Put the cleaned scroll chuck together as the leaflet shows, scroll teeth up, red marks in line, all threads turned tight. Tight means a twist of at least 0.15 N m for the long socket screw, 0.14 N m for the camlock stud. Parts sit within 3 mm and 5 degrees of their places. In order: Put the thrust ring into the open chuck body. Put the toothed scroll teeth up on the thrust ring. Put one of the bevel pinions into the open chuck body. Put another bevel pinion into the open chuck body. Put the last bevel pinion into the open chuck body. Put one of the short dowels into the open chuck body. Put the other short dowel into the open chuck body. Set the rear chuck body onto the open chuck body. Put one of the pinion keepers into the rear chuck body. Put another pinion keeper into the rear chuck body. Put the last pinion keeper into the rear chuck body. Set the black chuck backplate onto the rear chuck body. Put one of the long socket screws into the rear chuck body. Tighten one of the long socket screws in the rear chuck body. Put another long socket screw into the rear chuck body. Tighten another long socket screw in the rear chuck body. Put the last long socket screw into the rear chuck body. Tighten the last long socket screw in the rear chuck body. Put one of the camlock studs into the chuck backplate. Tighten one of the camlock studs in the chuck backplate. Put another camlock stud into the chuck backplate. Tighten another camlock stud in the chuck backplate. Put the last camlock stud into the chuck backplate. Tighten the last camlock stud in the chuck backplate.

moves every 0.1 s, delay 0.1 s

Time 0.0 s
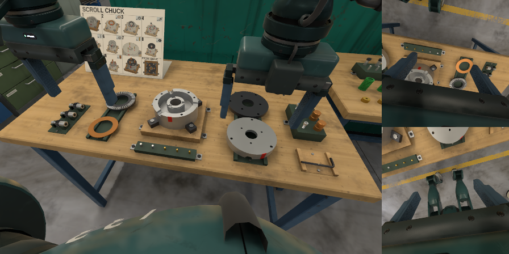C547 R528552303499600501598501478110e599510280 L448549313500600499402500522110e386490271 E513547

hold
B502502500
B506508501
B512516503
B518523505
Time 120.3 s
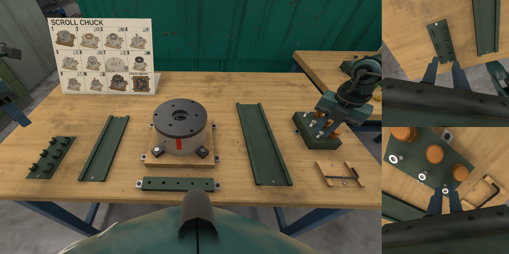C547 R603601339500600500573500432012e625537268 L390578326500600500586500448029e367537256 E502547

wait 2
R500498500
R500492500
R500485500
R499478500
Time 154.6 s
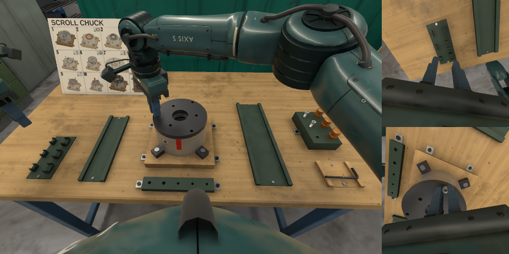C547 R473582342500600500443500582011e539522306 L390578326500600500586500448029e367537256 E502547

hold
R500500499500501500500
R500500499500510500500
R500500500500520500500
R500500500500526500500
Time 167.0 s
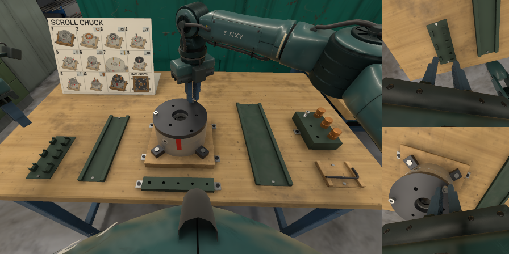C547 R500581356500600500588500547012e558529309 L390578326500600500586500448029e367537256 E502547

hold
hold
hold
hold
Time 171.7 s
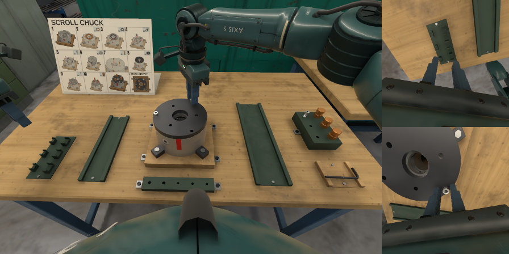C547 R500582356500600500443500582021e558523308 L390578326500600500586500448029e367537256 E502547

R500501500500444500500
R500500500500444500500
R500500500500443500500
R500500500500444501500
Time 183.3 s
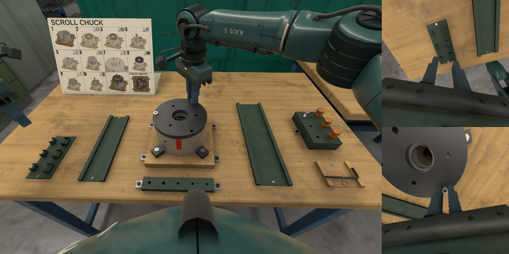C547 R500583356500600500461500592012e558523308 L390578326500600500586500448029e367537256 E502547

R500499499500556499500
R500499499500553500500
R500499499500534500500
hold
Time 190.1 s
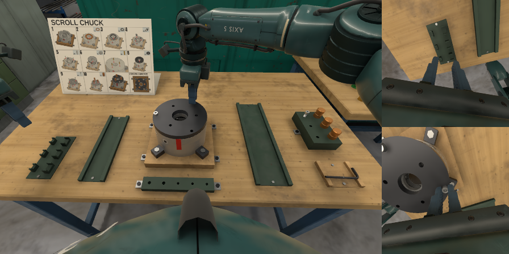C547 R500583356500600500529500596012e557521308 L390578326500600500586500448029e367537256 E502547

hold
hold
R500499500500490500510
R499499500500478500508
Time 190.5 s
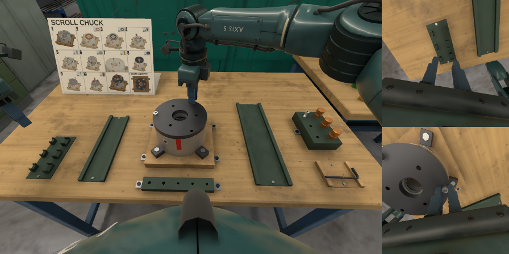C547 R500582356500600500526500596014e557521308 L390578326500600500586500448029e367537256 E502547

R500499500500463500500
R500500500500450500500
R501500500499445500500
R500500500499444501500
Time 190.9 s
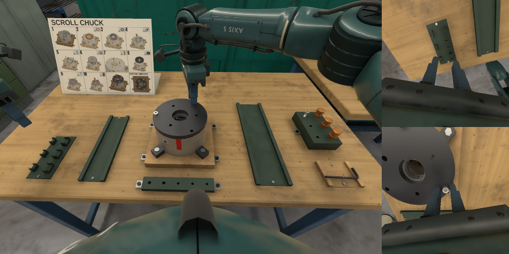C547 R500582356500600500462500592020e557522308 L390578326500600500586500448029e367537256 E502547

R500500500500443501500
R500500500500443500500
R500500500500443500500
R500501500500443501500
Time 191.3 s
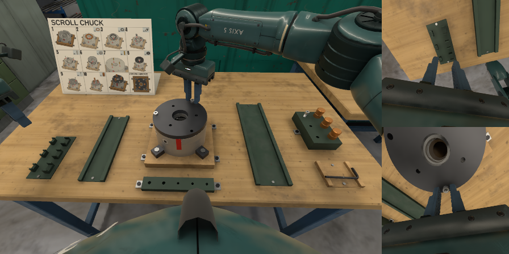C547 R500582356500600500406500534020e558524309 L390578326500600500586500448029e367537256 E502547

R500500500500443501500
R500500500500443500500
R500500500500443500500
R500500500500444500500
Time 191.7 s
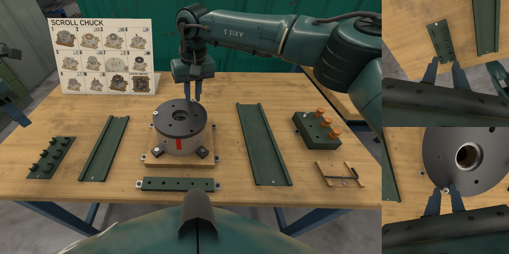C547 R500582356500600500412500453020e558526309 L390578326500600500586500448029e367537256 E502547

R500500500500444501500
R500500500499443501500
R500500500499442500500
R500500500500443500500
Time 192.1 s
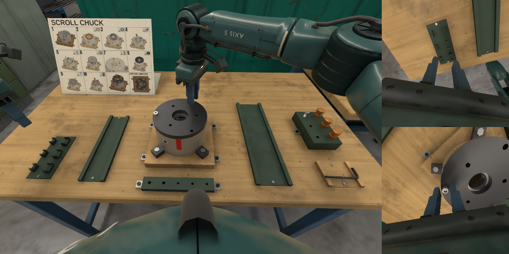C547 R500582356500600500486500401020e558527309 L390578326500600500586500448029e367537256 E502547

R500500500500443501500
R500500500500443501500
R500500500500444500500
R500500500500443500500
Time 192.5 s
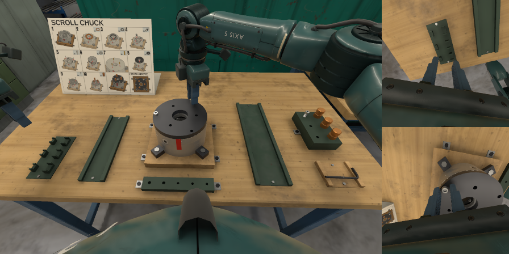C547 R500582356500600500555500417020e559529309 L390578326500600500586500448029e367537256 E502547

R500500500500443500500
R500500500500447500500
R500500500499466500500
R500500500499487500500
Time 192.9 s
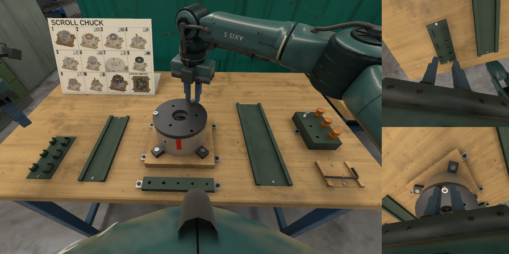C547 R500582356500600500596500473020e558529309 L390578326500600500586500448029e367537256 E502547

hold
hold
R500500500500510500480
R500500500500522500500
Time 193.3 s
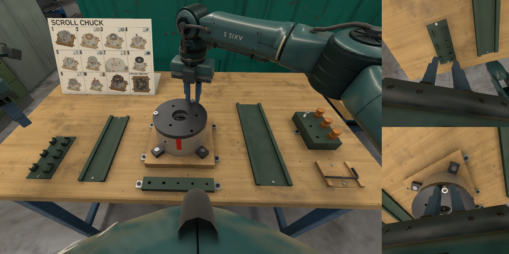C547 R500582356500600500593500464016e558529309 L390578326500600500586500448029e367537256 E502547

R500500500501536500500
R501500500501546499500
R501500500500552499500e500496499
R501500500500553500500
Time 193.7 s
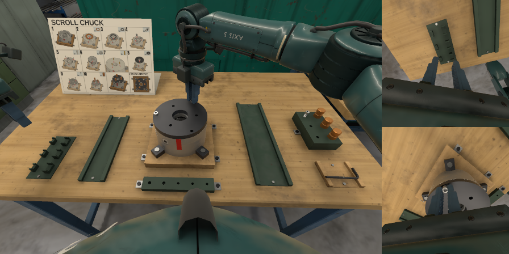C547 R500582356500600500559500419010e558529309 L390578326500600500586500448029e367537256 E502547

R501500500500554500500
R501500499500554499500
R501500499500554499500
R501500499500553499500
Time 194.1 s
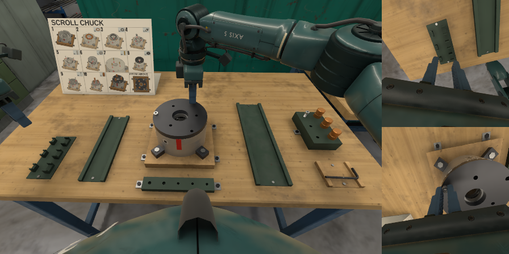C547 R500582356500600500475500403010e559528309 L390578326500600500586500448029e367537256 E502547

R501500499500553499500
R501500499500553499500
R501500499500553499500e499494499
R501500499500553499500
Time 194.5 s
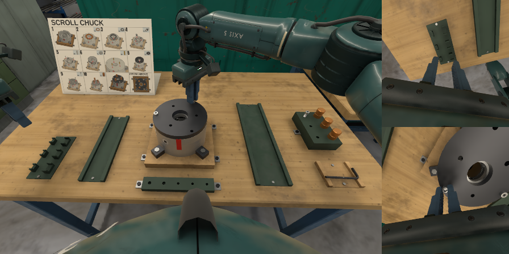C547 R500582356500600501419500441010e558526309 L390578326500600500586500448029e367537256 E502547

R501500499500553499500
R501500499500553499500
R501500499500547499500
R501499498500540499500
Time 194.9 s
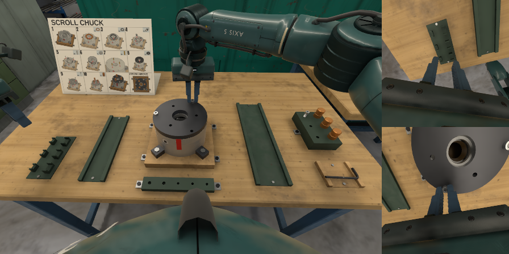C547 R500582356500600501402500518010e558525309 L390578326500600500586500448029e367537256 E502547

R500499499500537499500
R500499499499536500500
R500499499499535500500
R500499499500536500500
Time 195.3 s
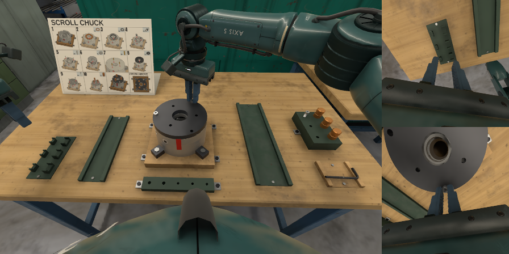C547 R500582356500600500424500565010e558524308 L390578326500600500586500448029e367537256 E502547

R500499499500536499500
R500499499500535499500
R500499499500536500500
R500499499500536500500
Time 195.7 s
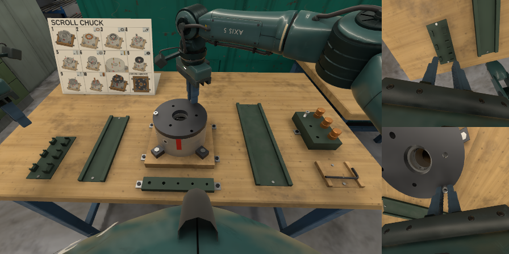C547 R500582356500600500467500594010e558523308 L390578326500600500586500448029e367537256 E502547

R500499499500536500500
R500499499500536500500
R500499499500536500500
R500500500500490500500
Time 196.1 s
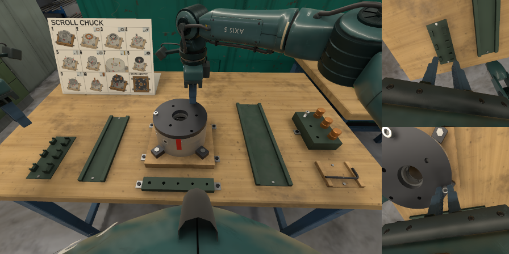C547 R500582356500600501512499599011e558522308 L390578326500600500586500448029e367537256 E502547

hold
hold
hold
hold
R500500500500510500500
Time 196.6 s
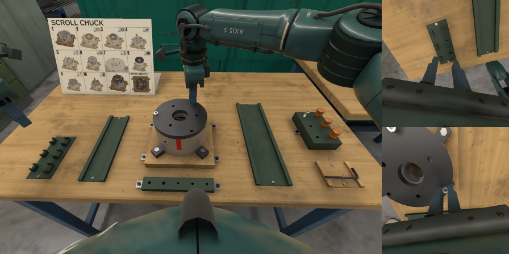C547 R500582356500600501490499600010e558523308 L390578326500600500586500448029e367537256 E502547

R500500500500521500500
R500500500500526500500
R501500500500526499500
R500500500500523499500
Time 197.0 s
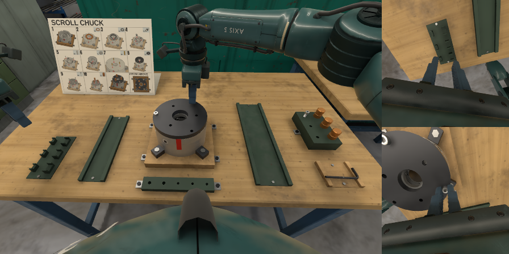C547 R500582356500600501522499597012e557522308 L390578326500600500586500448029e367537256 E502547

R500500500500519500500
R500500500500511500500
R500500500500504500500
hold
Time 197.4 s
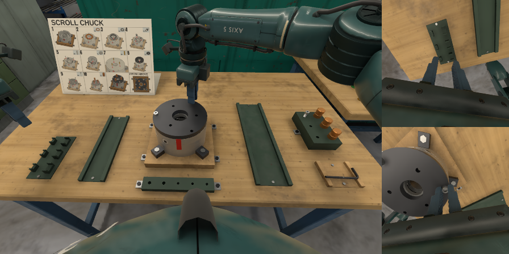C547 R500582356500600500539499592012e557522308 L390578326500600500586500448029e367537256 E502547

hold
R500500500500501500511
hold
hold
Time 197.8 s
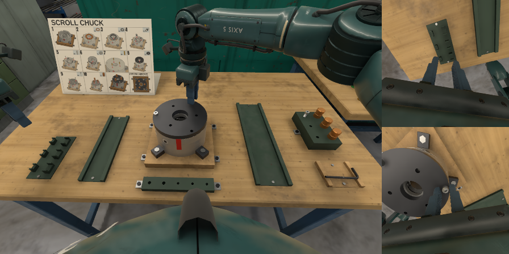C547 R500582356500600500540499592023e557522308 L390578326500600500586500448029e367537256 E502547

hold
R500497500
R501492500
R505490500500496500500
R512493501500490500500
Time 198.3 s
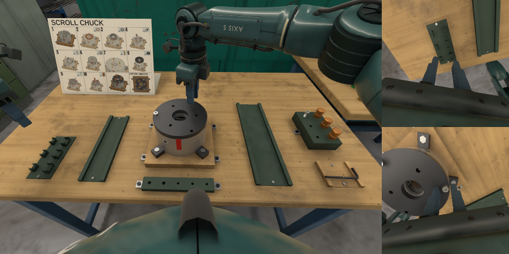C547 R501580356500600500538499593023e558520308 L390578326500600500586500448029e367537256 E502547

R523497502500482501500
R535499503500474501500
R546500503500465500500
R555501504500457500500
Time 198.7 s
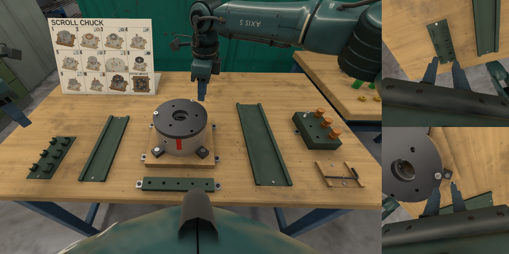C547 R512579357500600501509499600023e570520307 L390578326500600500586500448029e367537256 E502547

R562503504499452500500
R565504504499450500500
R565504505500450500500
R564505505500450500500
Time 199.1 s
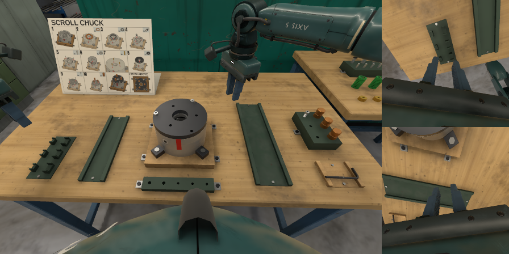C547 R541580359499600501436499577023e589523301 L390578326500600500586500448029e367537256 E502547

R564506505500449500500
R565507504500449500500
R564507505500450500500
R563509504500451500500
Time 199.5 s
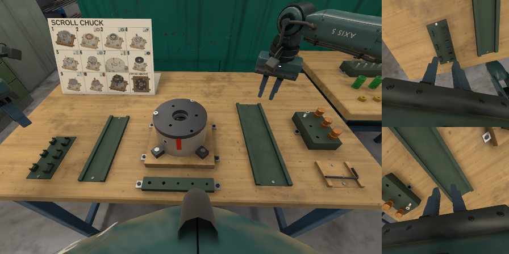C547 R569583362499600500401499514023e602527294 L390578326500600500586500448029e367537256 E502547

R562510504500451500500e516504489
R560511505500453500500e512505490
R553511504500458500500
R543513503500466500500
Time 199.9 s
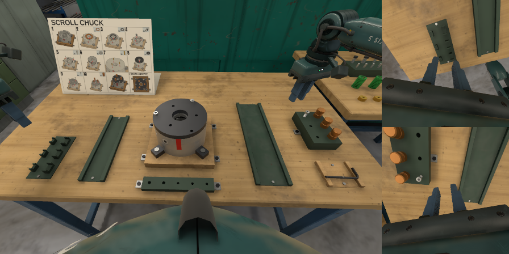C547 R592587363499600500410499455023e608530290 L390578326500600500586500448029e367537256 E502547

R530514502500475499500
R518513502500485499500
R508512501500493500500
R502510500
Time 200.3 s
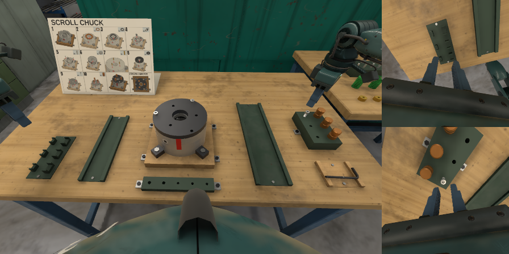C547 R603593364500600500429499429023e608533290 L390578326500600500586500448029e367537256 E502547

R500508500
hold
hold
R500499500
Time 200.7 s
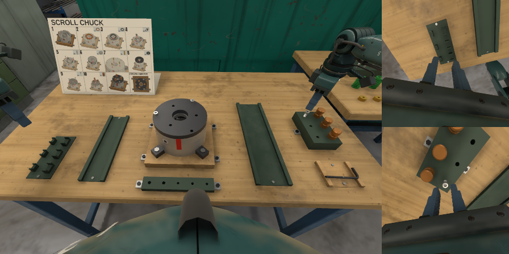C547 R603595364500600500429499429023e608534290 L390578326500600500586500448029e367537256 E502547

hold
hold
R500507500
R501513499501500499500
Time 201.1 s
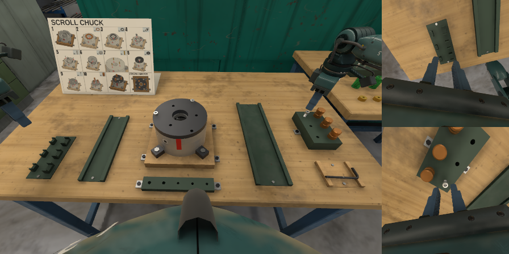C547 R603596364500600500429500429023e608534290 L390578326500600500586500448029e367537256 E502547

R501516499
R500514499
R499508500
hold
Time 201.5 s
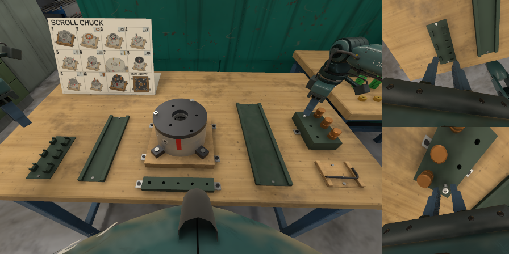C547 R603601364501600500429501429023e608536289 L390578326500600500586500448029e367537256 E502547

hold
hold
R501500500500500500477
hold
R500500500
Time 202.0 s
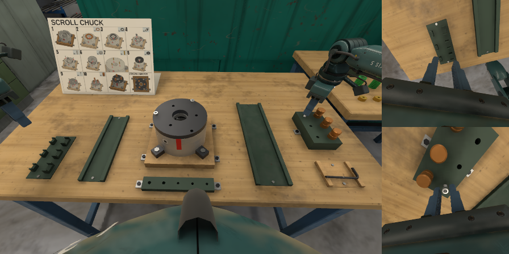C547 R603601364501600501429501429012e608536289 L390578326500600500586500448029e367537256 E502547

hold
R500497500
R500490500
R500481500
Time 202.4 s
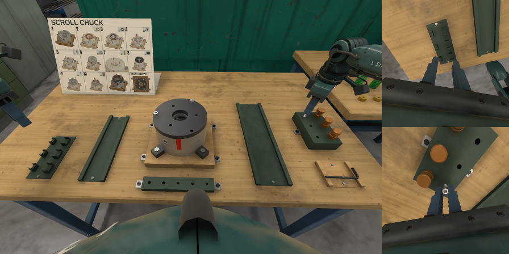C547 R603600364501600501429501429012e608536289 L390578326500600500586500448029e367537256 E502547

R499474500500499500500
R492471498500493500500
R482472494500484500500
R469474489499472500500
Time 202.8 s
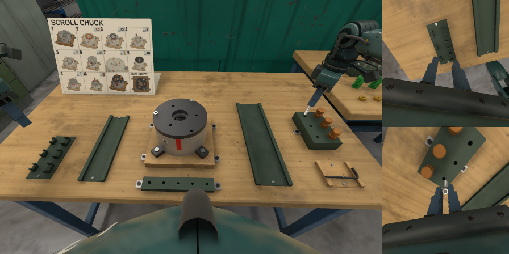C547 R598587362501600501442501419011e610531288 L390578326500600500586500448029e367537256 E502547

R456475484499461501500
R447477481499453501500
R443480479500449501500e499488499
R439482478500446501500
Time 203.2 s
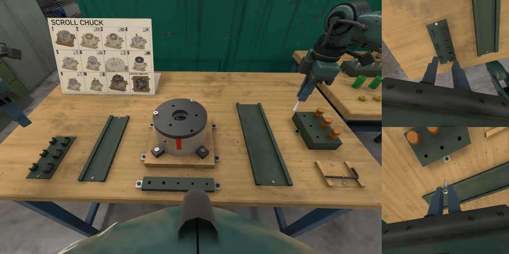C547 R576578354500600501508501400011e610527286 L390578326500600500586500448029e367538256 E502547

R438484477499445500500
R438485478499444500500
R439486478499445501500
R438488477499445501500
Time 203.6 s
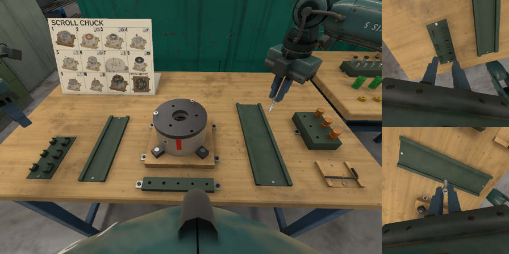C547 R553572345500600501572500430011e605524291 L390578326500600500586500448029e367537256 E502547

R438489478499445501500e473492518
R438490478499444500500e468491519
R438491478500444500500e465493519
R440493478500446501500e463497518
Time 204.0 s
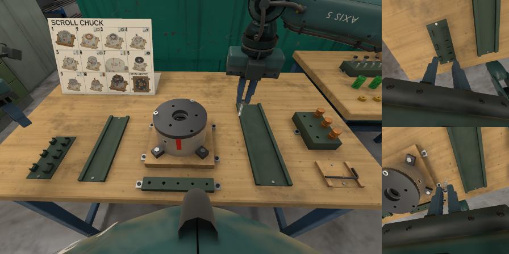C547 R523567335500600501599500515011e591520299 L390578326500600500586500448029e367537256 E502547

R442495479499447501500e460498517
R449497481499453500500
R458499484500462500500
R469503488500472501500
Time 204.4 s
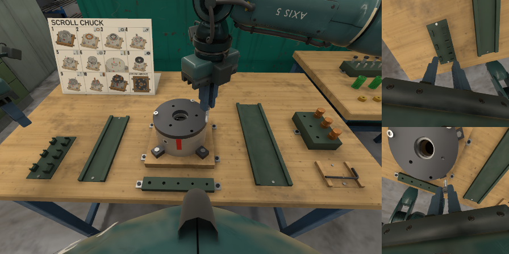C547 R504566327501600500574499567011e575520305 L390578326500600500586500448029e367537256 E502547

R481506493500482501500
R491507497500491501500
R497508499
R499507500
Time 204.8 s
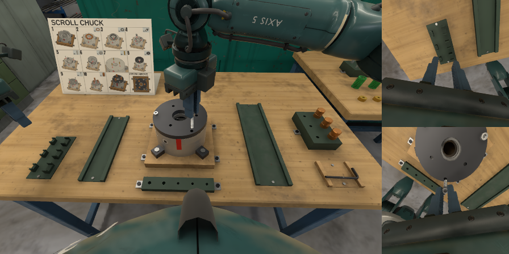C547 R499569325500600500561500579011e571522307 L390578326500600500586500448029e367537256 E502547

R500504500
hold
hold
hold
R500502501
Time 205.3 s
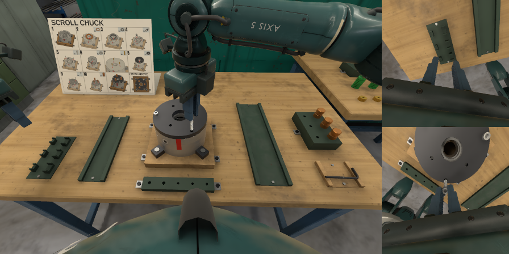C547 R499570325500600500561500579011e571522307 L390578326500600500586500448029e367537256 E502547

R500504501
R500506500
R500506500
R501506500
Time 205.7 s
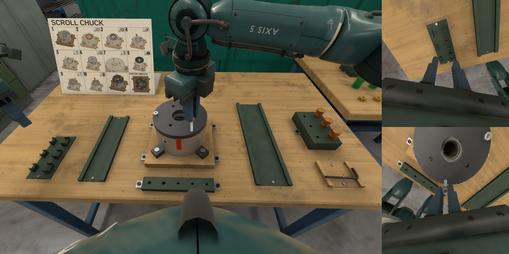C547 R499573326500600500561500579011e572523307 L390578326500600500586500448029e367537256 E502547

R501506500
R500506500
R500506500
R500506500
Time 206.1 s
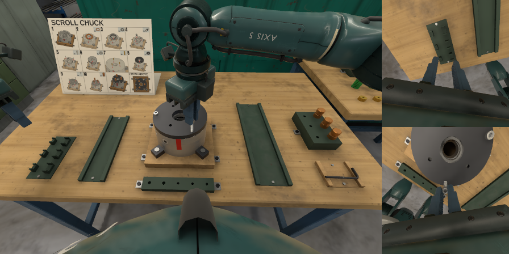C547 R499575326500600500561500579011e572525307 L390578326500600500586500448029e367537256 E502547

R500506500
R500505500
R500505500
R500506500
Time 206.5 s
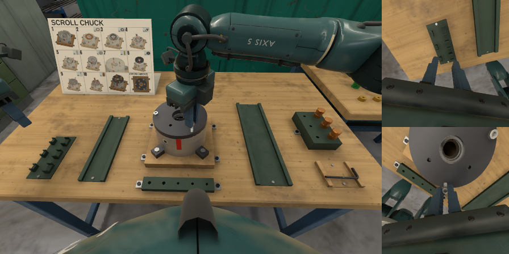C547 R499577326500600500561500579011e572526307 L390578326500600500586500448029e367537256 E502547

R500506500
R500506500
R500506500
R500506500
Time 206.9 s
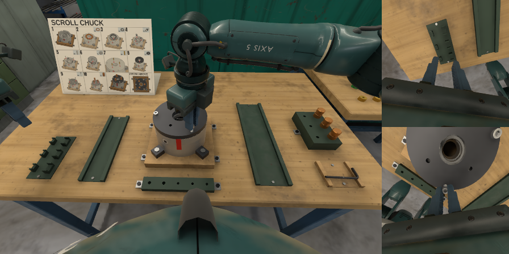C547 R499580326500600500561500579011e572527307 L390578326500600500586500448029e367537256 E502547

R500505500
R500505500
R500505500
hold
